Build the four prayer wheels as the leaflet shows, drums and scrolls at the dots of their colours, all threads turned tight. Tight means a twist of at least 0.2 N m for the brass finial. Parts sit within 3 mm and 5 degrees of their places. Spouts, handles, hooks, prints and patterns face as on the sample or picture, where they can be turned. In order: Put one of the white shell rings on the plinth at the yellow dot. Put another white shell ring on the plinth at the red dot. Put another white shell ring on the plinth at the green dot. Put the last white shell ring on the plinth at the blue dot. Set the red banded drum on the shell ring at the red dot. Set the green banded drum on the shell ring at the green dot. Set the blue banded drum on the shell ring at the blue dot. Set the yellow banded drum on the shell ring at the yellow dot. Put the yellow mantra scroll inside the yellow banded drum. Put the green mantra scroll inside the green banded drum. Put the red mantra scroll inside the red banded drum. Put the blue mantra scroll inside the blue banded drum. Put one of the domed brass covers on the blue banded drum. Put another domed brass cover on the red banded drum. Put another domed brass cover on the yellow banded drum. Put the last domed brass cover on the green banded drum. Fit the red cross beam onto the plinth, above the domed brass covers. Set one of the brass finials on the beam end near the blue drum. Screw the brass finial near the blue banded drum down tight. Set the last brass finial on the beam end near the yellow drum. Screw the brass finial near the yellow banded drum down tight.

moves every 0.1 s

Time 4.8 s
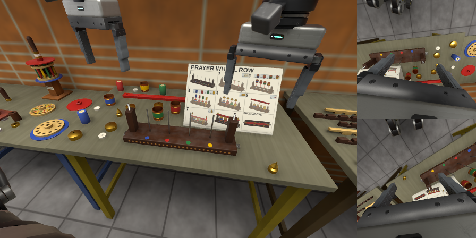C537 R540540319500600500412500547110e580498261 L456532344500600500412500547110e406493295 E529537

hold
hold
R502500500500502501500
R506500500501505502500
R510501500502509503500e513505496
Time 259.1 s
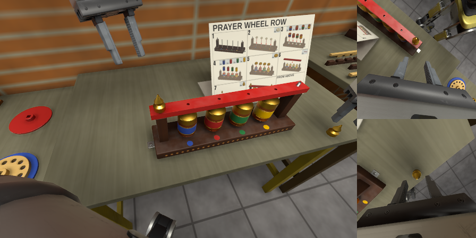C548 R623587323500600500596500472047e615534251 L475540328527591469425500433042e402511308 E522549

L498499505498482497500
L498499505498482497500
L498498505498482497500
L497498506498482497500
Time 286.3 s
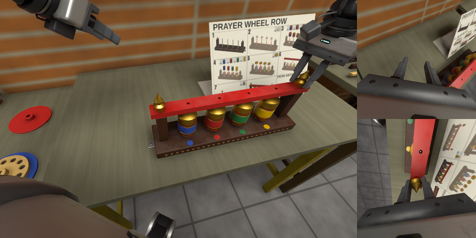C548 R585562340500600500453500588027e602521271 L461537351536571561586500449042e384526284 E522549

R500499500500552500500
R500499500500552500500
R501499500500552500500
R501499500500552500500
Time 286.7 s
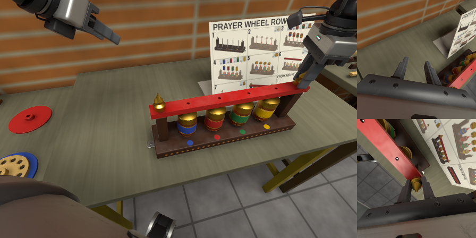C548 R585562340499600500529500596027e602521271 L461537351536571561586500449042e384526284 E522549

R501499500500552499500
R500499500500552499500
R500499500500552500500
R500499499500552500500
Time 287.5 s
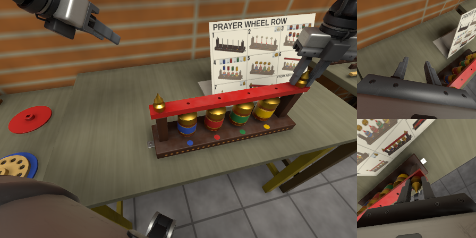C548 R585562340500600500596500471027e602522271 L461537351536571561586500449042e384526284 E522549

R500499499499552500500
R500499499499552500500
R500499499500552500500e500503501
R500499500500552500500
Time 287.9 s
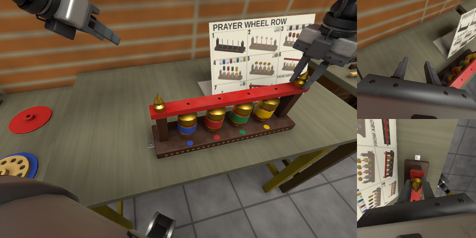C548 R583564338500600500546500411027e599524269 L459539350537571561585500448042e381528283 E522549

R500499500500552500500
R500499500500552500500
R500499500500552500500
R500499500500552500500
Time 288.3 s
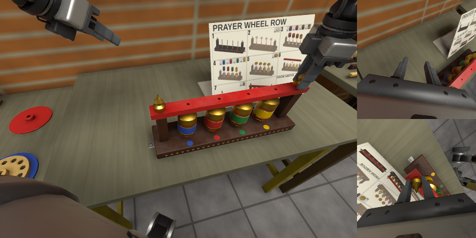C548 R583564338500600500469500405027e599525269 L459539350537571561585500448042e381528283 E522549

R500499500500552500500
R500499500500550500500
R500499500500538500500
R500499500500524500500
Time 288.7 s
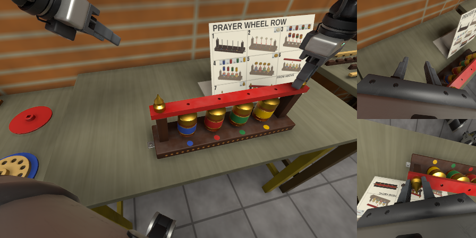C548 R583564338500600500418500442027e599526269 L459539350537571561585500448042e381528283 E522549

R500499500500512500500
hold
hold
R500499500500492500510
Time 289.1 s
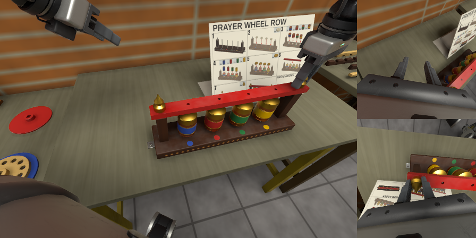C548 R583564338500600500416500446032e599526269 L459539350537571561585500448042e381528283 E522549

R500499500500482500500
R500500500499468500500
R500500500499455500500
R500500500500449500500
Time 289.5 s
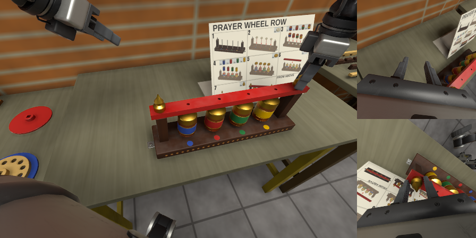C548 R583564338500600500455499410037e599525269 L459539350537571561585500448042e381528283 E522549

R500500500500448500500
R500500500500448500500
R499500500500448500500
R500500500500448500500
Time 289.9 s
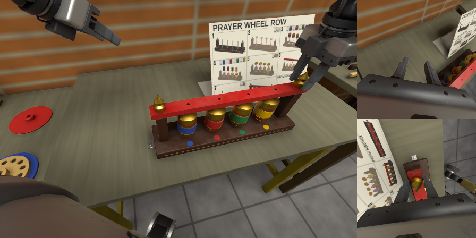C548 R583564338500600500532500405037e599525269 L459539350537571561585500448042e381528283 E522549

R500500500500448500500
R500500500500448501500
R500500500500448501500
R500500500500448500500
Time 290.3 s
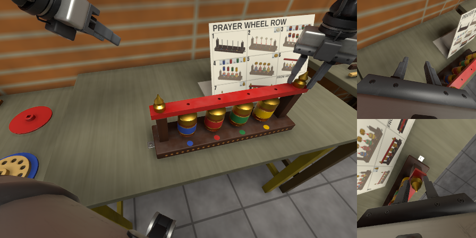C548 R583564338500600499590500456037e599524269 L459539350537571561585500448042e381528283 E522549

R500500500501448500500
R500500500500448500500
R501500500500448500500
R500500500500448500500
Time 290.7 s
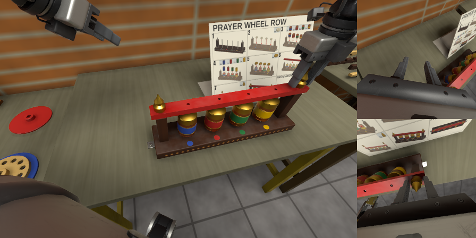C548 R583564338500600500595500533037e599524269 L459539350537571561585500448042e381528283 E522549

R500500500500448500500
R500500500500448500500
R500500500500448500500
R500500500500448500500
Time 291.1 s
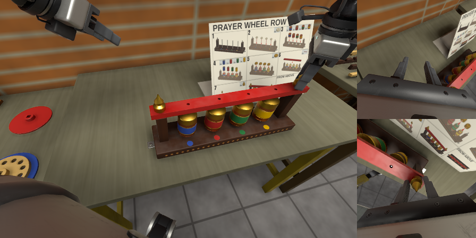C548 R583564338500600500543500590037e599523269 L459539350537571561585500448042e381528283 E522549

R500500500500448500500
R500500500500448500500
R500500500500449500500
R500500500500449500500
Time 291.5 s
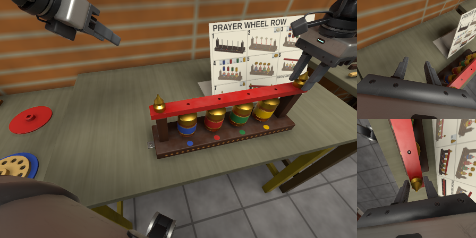C548 R583564338500600500467500595037e600523269 L459539350537571561585500448042e381528283 E522549

R500500500499448500500
R500500500499448500500
R500500500500448500500
R500500500500448500500
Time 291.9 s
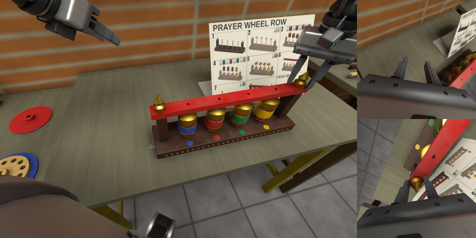C548 R583564338500600500410500543037e599523269 L459539350537571561585500448042e381528283 E522549

R500500500500450500500
R500500500500462501500
R500500500500477500492
R500500500500496500500
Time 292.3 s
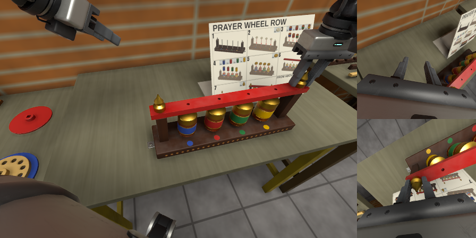C548 R583564338500600500400500497029e600523269 L459539350537571561585500448042e381528283 E522549

R500500500500514500492
R500500500500531500500
R500500500500544500492
R500500500500550500500
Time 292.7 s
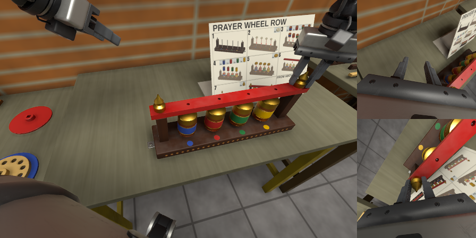C548 R583564338500600500412500547028e599523269 L459539350537571561585500448042e381528283 E522549

R500500500500550500500
R500500500500550500500
R500500500500551500500
R500500500500551500500
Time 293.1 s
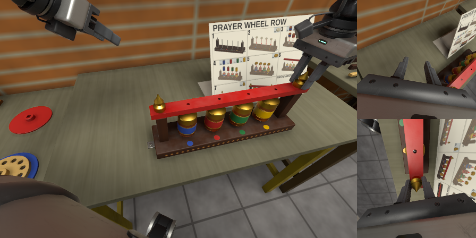C548 R583564338500600500469500595028e599523269 L459539350537571561585500448042e381528283 E522549

R500500500500550500500
R500500500500550500500
R500500500500551500500
R500500500500551500500
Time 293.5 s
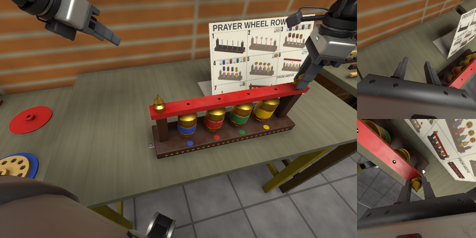C548 R583564338500600500543500591028e599523269 L459539350537571561585500448042e381528283 E522549

R501500500500551500500
R501500500500551500500
R500500500500552500500
R500500500500554500500
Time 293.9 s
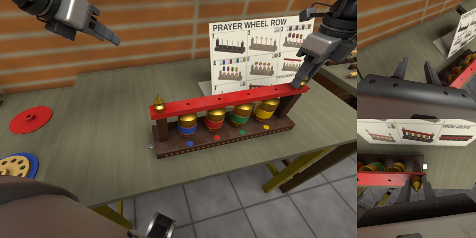C548 R583564338500600500593500538029e599523269 L459539350537571561585500448042e381528283 E522549

R500500499500554500500e500504501
R500500499500554500500
R500500500500553500500
R500500501500553500500
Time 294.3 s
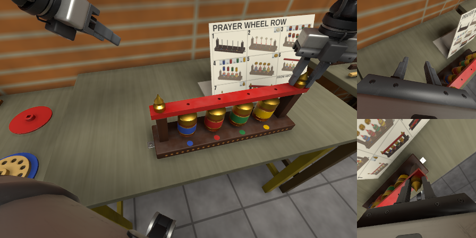C548 R583564338500600500593500463029e599525269 L459539350537571561585500448042e381528283 E522549

R500500500500551500500
R500500500500539500500
R500500500500526500500
R501500500500513500500
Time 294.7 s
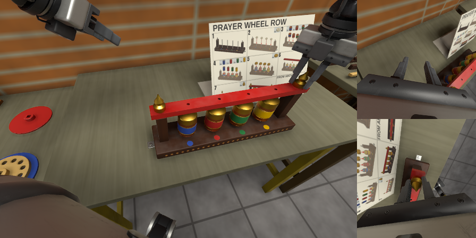C548 R583564338500600500564500423027e599525269 L459539350537571561585500448042e381528283 E522549

hold
R501500500500503500492
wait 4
R501500500500503500516
hold
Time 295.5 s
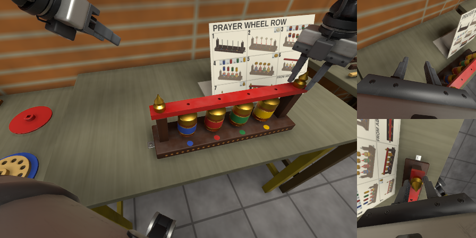C548 R584564338500600500563500422042e599525269 L459539350537571561585500448042e381528283 E522549

hold
hold
R499496500
R499490500
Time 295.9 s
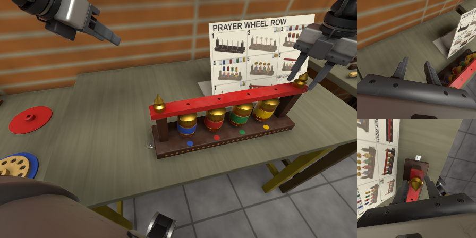C548 R584563338500600500562500421042e599525269 L459539350537571561585500448042e381528283 E522549

R499480500
R499469500
R497462494e498470497
R493460483e505463489
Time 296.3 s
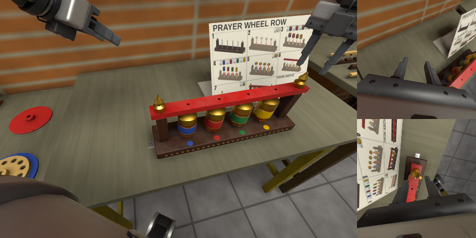C548 R582549336500600500562500421042e598517269 L459539350537571561585500448042e381528283 E522549

R490462474e510464481
R488468469e512467476
R489477471e510472478
R492487479e506480483
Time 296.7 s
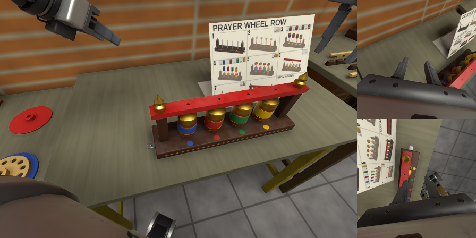C548 R578536324500600501562500421042e603502260 L459539350537571561585500448042e381528283 E522549

R495496488e503488490
R498499495
R499500499
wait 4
R500501501
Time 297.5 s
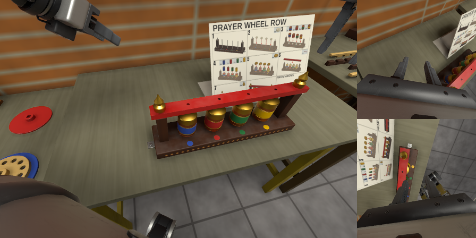C548 R577536321500600500562500421042e603499257 L459539350537571561585500448042e381528283 E522549

hold
hold
hold
hold
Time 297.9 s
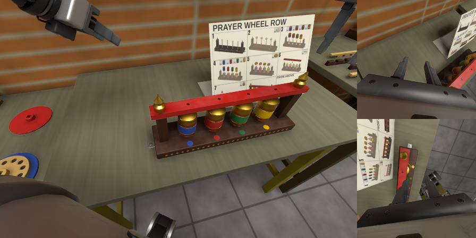C548 R577536322500600500562500421042e603499257 L459539350537571561585500448042e381528283 E522549

hold
hold
hold
hold
